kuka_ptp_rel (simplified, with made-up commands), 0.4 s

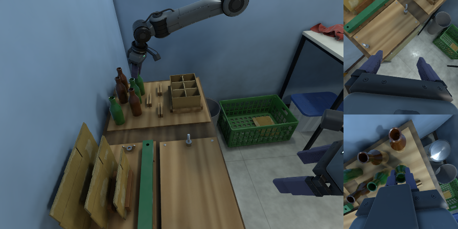R joints 11 17 27 63 -9 -64 28, 475 -588 119, 21 -23 -95, -75 -66 -1, 26. L joints 46 49 -77 96 -46 -4 -145, 446 144 214, 10 -55 -83, -99 -10 -5, 94. Torso joints 697. Base. Camera 759 192 593, -37 -63 -68, -83 56 -7

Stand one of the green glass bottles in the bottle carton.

R: PTP_REL {A1 -0.59, A2 -0.41, A3 0.99, A4 3.56, A5 -0.73, A6 -2.90, A7 0.04}
R: GRIP(0.5)
